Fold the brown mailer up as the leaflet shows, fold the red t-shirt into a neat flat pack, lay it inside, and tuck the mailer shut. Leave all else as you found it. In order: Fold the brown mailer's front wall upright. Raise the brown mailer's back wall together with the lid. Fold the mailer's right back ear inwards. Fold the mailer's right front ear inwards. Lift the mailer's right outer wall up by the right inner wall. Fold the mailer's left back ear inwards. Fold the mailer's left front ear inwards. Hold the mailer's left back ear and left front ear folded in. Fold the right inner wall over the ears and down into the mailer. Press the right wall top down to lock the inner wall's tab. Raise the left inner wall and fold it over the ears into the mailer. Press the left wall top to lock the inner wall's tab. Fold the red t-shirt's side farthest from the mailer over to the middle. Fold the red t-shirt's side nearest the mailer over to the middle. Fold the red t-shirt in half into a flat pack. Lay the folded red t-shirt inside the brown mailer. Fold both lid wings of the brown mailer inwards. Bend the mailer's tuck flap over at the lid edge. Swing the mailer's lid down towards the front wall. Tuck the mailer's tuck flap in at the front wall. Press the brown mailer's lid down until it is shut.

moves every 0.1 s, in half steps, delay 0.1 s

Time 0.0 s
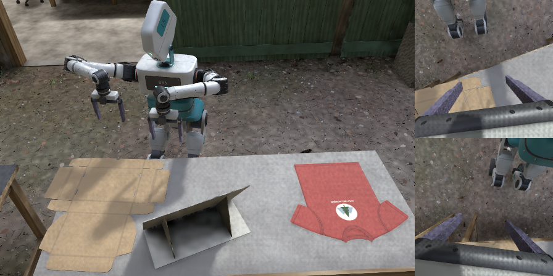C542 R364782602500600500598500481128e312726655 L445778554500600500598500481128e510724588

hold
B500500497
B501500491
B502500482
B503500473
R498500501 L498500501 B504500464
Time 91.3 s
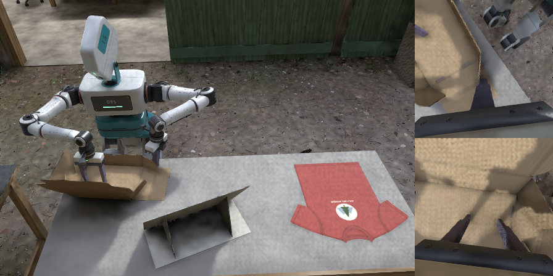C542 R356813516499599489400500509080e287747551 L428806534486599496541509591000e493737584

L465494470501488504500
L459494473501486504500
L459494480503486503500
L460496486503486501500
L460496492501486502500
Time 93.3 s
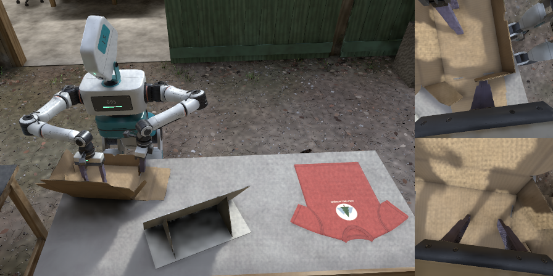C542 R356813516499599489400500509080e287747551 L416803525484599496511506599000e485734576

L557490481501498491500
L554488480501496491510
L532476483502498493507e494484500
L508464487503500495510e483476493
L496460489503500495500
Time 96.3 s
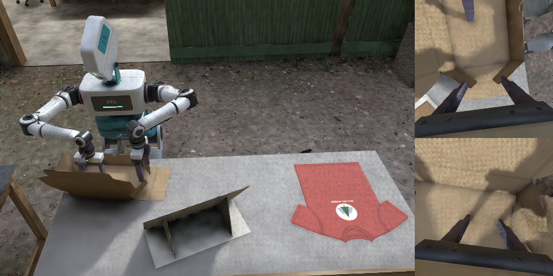C542 R356813516499599489400500509080e287747551 L419794514500600499509501600101e472727567

L497512499
L500512500502502499493
L500514500
L498514501502500499493
L497516499503500501500
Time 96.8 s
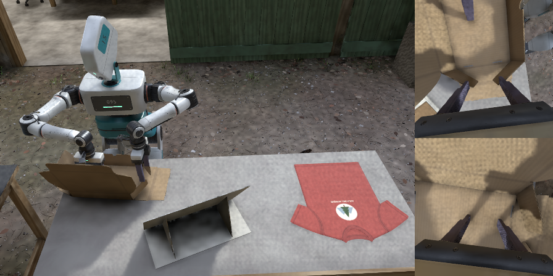C542 R356813516499599489400500509080e287747551 L419796514501600499509501600080e472728567

L497514499503500501496
L498516501
L498516501
L498518501
L496520499
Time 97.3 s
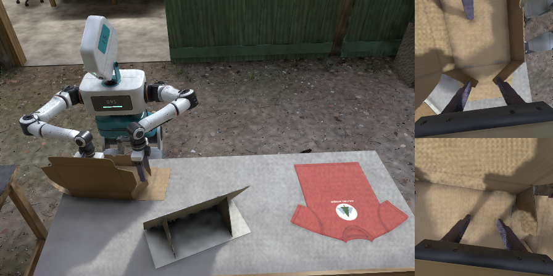C542 R356813516499599489400500509080e287747551 L419797514501600499509501600075e473728567

L494520500
L494522500
hold
hold
hold
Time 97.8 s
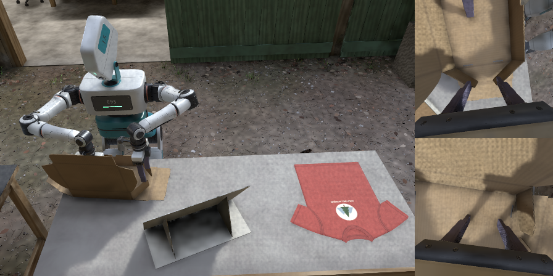C542 R356813516499599489400500509080e287747551 L420797514501600499508501600075e473728567

L490518501501502504496
L489516499499502504491
L489516499497502503500
L493512498497502503496
L491512499497502503500
L493512498497500503496
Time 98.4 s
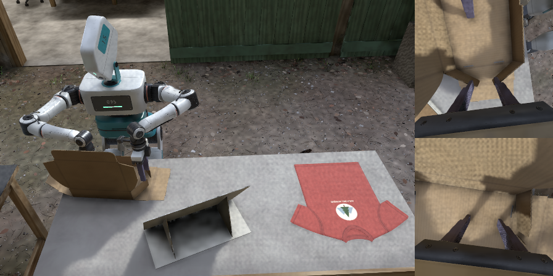C542 R356813516499599489400500509080e287747551 L419798514501600496509504600060e474728568

L491512499
L495512497499500503496
L495514497
L495512497498502501500
L495514497498502501500
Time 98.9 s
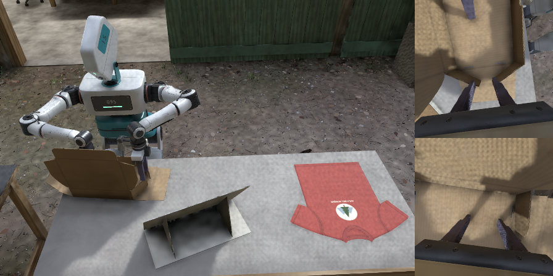C542 R356813516499599489400500509080e287747551 L418799514500600493509507599051e474729568

hold
hold
R497488505499500498497
R494466513497500497494
R494452513495500497500
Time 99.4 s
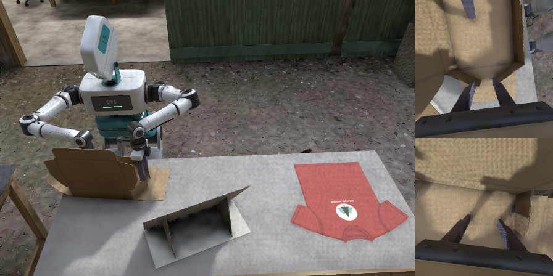C542 R356812517499599489400500509080e286747551 L418799514500600492509508599051e475729568

R494452513495500497500
R494452513 L498510501
R492452513497500497500
R475450513497498491500
R458448514499496485500
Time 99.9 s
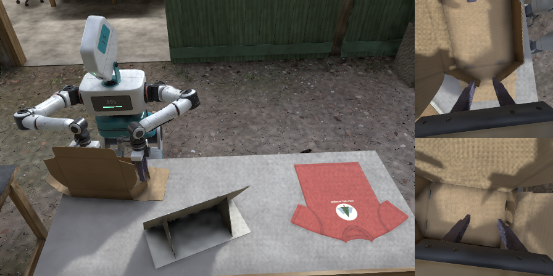C542 R353797521503599484401505509075e278740555 L418800513500600492509508599051e475729568

R450446515499496484493
R450448515498498482500
R447464511499498479493e424506555
R441482507501496477500
R439490506501496477493
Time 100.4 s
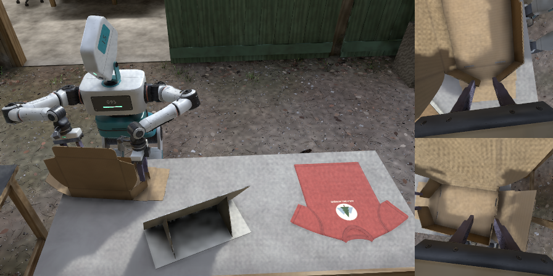C542 R339784525522596482403523506060e257742569 L418800514500600492509508599051e475729568

R438492504501496477500
R438490504501496477493
R439488506500496475500
R439488506498496475493
R441492505499498477500
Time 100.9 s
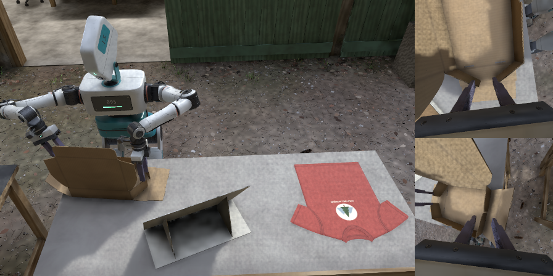C542 R322781526545588483411546502039e241750589 L418800513500600492509508599051e475729568

R450502502499498479493
R459516503500496481500
R463522502498496482500
R463522502498498482500
R463520502500498481500
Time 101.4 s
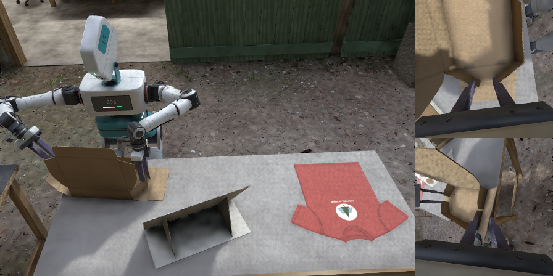C542 R309784527562577483422562498032e235754604 L418800513500600492509508599051e475729568

R467522503498498482500
R485528501499498485497
R504534499499498492497
R511538496500498494497
R511538496500500494500
